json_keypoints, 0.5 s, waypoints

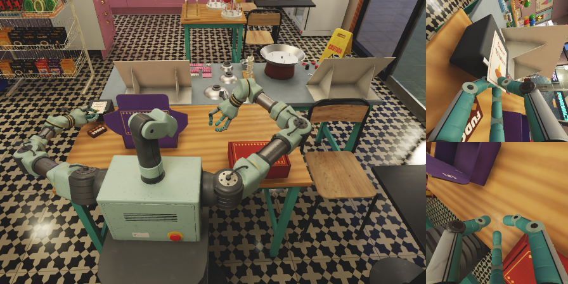R 514 -176 165, 0 53 -85, 0 -85 -53, 27, tips 0 -22 146, 18 10 146, -19 11 146. L 701 468 77, 84 -42 -34, 39 4 92, 0, tips 0 9 146, 5 -3 146, -6 -4 146. Base. Camera -505 -173 985, 74 1 -67, 2 -100 1
{"right": {"points": [513.5, -240.2, 266.3, 514.0, -156.4, 177.2, 513.8, -196.2, 152.2], "thumb": [0.0, -21.9, 146.3], "index": [18.5, 10.3, 146.2], "middle": [-18.6, 10.7, 146.3]}, "left": {"points": [600.2, 518.1, 117.8, 705.2, 468.3, 86.2, 697.4, 467.5, 67.8], "thumb": [0.0, 9.0, 146.4], "index": [5.3, -2.7, 145.7], "middle": [-6.2, -4.3, 146.3]}, "base": [0.0, 0.0, 0.000]}

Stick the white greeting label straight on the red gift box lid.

{"right": {"points": [513.4, -240.2, 266.3, 514.0, -155.9, 177.6, 513.7, -196.6, 152.0], "thumb": [0.0, -22.4, 146.2], "index": [19.0, 10.7, 146.4], "middle": [-19.3, 11.0, 146.5]}, "left": {"points": [599.7, 518.9, 173.4, 704.6, 469.0, 141.7, 696.7, 468.2, 123.3], "thumb": [0.0, -2.0, 141.1], "index": [-6.9, 4.1, 138.0], "middle": [6.6, 4.1, 137.9]}, "base": [0.0, -0.1, 0.000]}
